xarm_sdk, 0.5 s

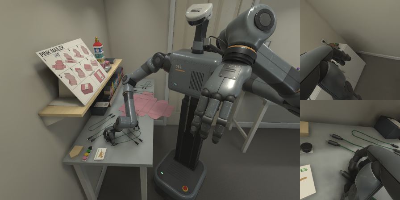R 481 -357 -1, 26 -2 -97, -16 -99 -2, 17, tips 18 21 108, 26 66 109, 6 44 73, -13 40 66. L 557 240 523, 0 0 -100, -100 0 0, 96, tips 17 13 122, 29 -106 123, 6 -107 125, -18 -107 121. Base. Camera 872 301 743, -68 -53 -51, -61 79 0
right.set_servo_cartesian([481.5, -357.0, -0.7, -178.8, -14.9, -9.6])
right.set_gripper_position(153)
right.move_thumb(17.6, 21.1, 107.7)
right.move_index(25.7, 66.0, 108.6)
right.move_middle(5.6, 43.7, 73.5)
right.move_ring(-13.1, 40.3, 65.7)
left.set_servo_cartesian([556.8, 240.1, 523.4, -180.0, 0.1, -90.0])
left.set_gripper_position(850)
left.move_thumb(16.8, 12.6, 122.0)
left.move_index(29.1, -106.0, 123.5)
left.move_middle(5.6, -106.9, 124.6)
left.move_ring(-18.0, -107.0, 121.0)
base.move(0.0, 0.0, 0.0)

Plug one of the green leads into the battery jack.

right.set_servo_cartesian([462.1, -354.3, 30.0, -179.0, -14.9, -9.6])
right.set_gripper_position(104)
right.move_thumb(17.6, 26.8, 107.1)
right.move_index(25.8, 66.8, 108.9)
right.move_middle(5.6, 43.9, 74.8)
right.move_ring(-13.3, 40.3, 65.9)
left.set_servo_cartesian([556.9, 240.2, 523.4, -180.0, 0.1, -90.0])
base.move(0.1, 0.0, 0.0)
